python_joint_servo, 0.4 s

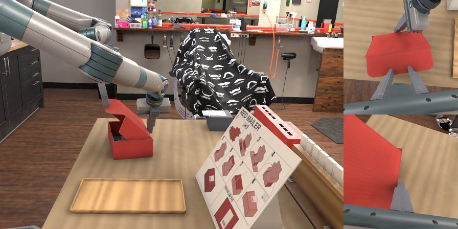R joints 65 22 -93 71 92 -50 -48, 657 -12 74, 0 47 -88, 100 1 0, 0. L joints 71 16 -93 119 58 -95 104, 474 -10 205, 21 0 -98, 2 -100 0, 44. Torso joints 865. Base. Camera 397 -1377 594, 24 92 -31, 97 -24 3
right.servo_j([1.132, 0.378, -1.628, 1.244, 1.613, -0.874, -0.833])
right.gripper.move(0.000)
left.servo_j([1.236, 0.272, -1.626, 2.083, 1.013, -1.658, 1.818])
left.gripper.move(0.044)
torso.move(0.865)
base.move(0.000, 0.000, 0.000)

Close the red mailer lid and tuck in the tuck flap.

right.servo_j([1.133, 0.377, -1.628, 1.244, 1.615, -0.875, -0.833])
left.servo_j([1.139, 0.265, -1.723, 2.062, 0.873, -1.604, 1.851])
